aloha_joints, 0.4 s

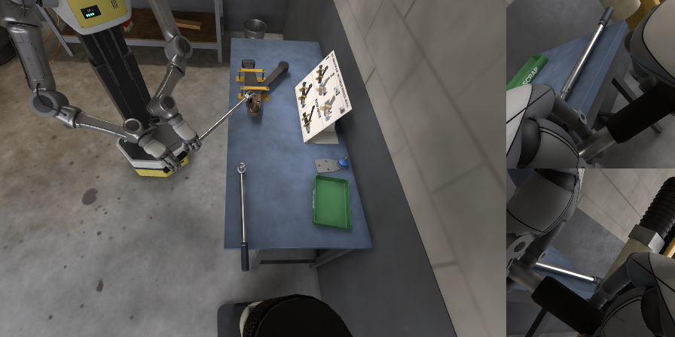R joints 30 30 -55 72 -35 -30 97, 756 -148 71, 50 15 -85, 85 6 52, 8, tips 16 37 135, 24 62 136, 6 61 135, -11 62 131. L joints 49 3 -58 60 4 -72 71, 732 -46 79, 4 7 -100, -99 -11 -5, 5, tips 17 -40 134, 25 -62 135, 6 -61 135, -11 -62 131. Torso joints 873. Base. Camera 1351 -324 1025, -32 39 -87, 69 72 7
[0.857, 0.046, -1.010, 1.051, 0.067, -1.261, 1.246, 0.05, 0.017, -0.040, 0.134, 0.025, -0.062, 0.135, 0.006, -0.061, 0.135, -0.011, -0.062, 0.131, 0.532, 0.521, -0.952, 1.258, -0.611, -0.518, 1.689, 0.08, 0.016, 0.037, 0.135, 0.024, 0.062, 0.136, 0.006, 0.061, 0.135, -0.011, 0.062, 0.131, 0.873, 0.000, 0.000, 0.000]

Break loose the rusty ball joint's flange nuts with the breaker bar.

[0.846, 0.057, -1.008, 1.076, 0.061, -1.271, 1.244, 0.04, 0.016, -0.040, 0.134, 0.024, -0.059, 0.135, 0.006, -0.061, 0.135, -0.011, -0.062, 0.131, 0.535, 0.527, -0.956, 1.267, -0.598, -0.522, 1.683, 0.00, 0.018, 0.048, 0.132, 0.024, 0.059, 0.135, 0.007, 0.062, 0.136, -0.011, 0.062, 0.131, 0.873, 0.000, 0.000, 0.000]
